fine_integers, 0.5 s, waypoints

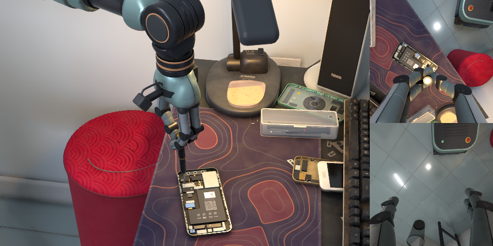R 433 -237 65, 0 0 -100, 0 100 0, 126, tips 0 -75 146, 12 74 147, -12 74 147. L 469 567 123, 0 0 -100, -100 -9 0, 0, tips 0 5 145, 12 -5 146, -12 -4 146. Camera 1127 124 826, -63 44 -65, 58 81 -1
43252,-23679,6462,-1,-31397,34,12610,0,-7488,14559,1152,7362,14675,-1152,7362,14675,46872,56686,12328,-23149,21193,-31,0,0,547,14467,1151,-495,14621,-1152,-399,14556

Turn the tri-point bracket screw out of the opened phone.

43255,-23683,6459,0,-31407,18,12610,0,-7487,14559,1152,7360,14675,-1152,7360,14675,47114,57677,12316,-8584,30229,57,0,0,-92,14182,1152,-49,14407,-1151,-122,14393
